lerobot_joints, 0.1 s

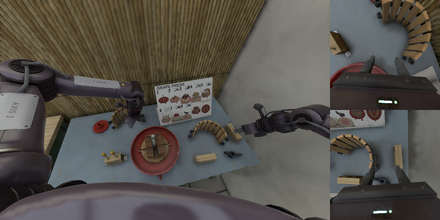R joints 102 85 -118 109 -53 -5 -90, 470 -385 185, 34 13 -93, 37 -93 0, 58. L joints 98 34 -123 98 -73 -8 -130, 480 244 142, 7 28 -96, 97 -22 1, 57. Torso joints 808. Base. Camera 131 7 733, 62 6 -78, 10 -99 0
{"right_j1.pos": 102.3, "right_j2.pos": 85.3, "right_j3.pos": -118.3, "right_j4.pos": 109.4, "right_j5.pos": -52.8, "right_j6.pos": -4.8, "right_j7.pos": -90.3, "right_grip.pos": 52, "left_j1.pos": 98.3, "left_j2.pos": 34.1, "left_j3.pos": -123.3, "left_j4.pos": 98.0, "left_j5.pos": -73.2, "left_j6.pos": -8.2, "left_j7.pos": -129.6, "left_grip.pos": 52, "t1.pos": 807.7, "forward.pos": 0.0, "left.pos": 0.0, "turn_left.pos": 0.0}

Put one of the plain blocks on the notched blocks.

{"right_j1.pos": 100.6, "right_j2.pos": 85.7, "right_j3.pos": -118.9, "right_j4.pos": 105.8, "right_j5.pos": -50.4, "right_j6.pos": -3.3, "right_j7.pos": -93.7, "right_grip.pos": 52, "left_j1.pos": 98.3, "left_j2.pos": 34.0, "left_j3.pos": -123.3, "left_j4.pos": 98.0, "left_j5.pos": -73.2, "left_j6.pos": -8.2, "left_j7.pos": -129.6, "left_grip.pos": 52, "t1.pos": 807.7, "forward.pos": 0.0, "left.pos": 0.0, "turn_left.pos": 0.0}
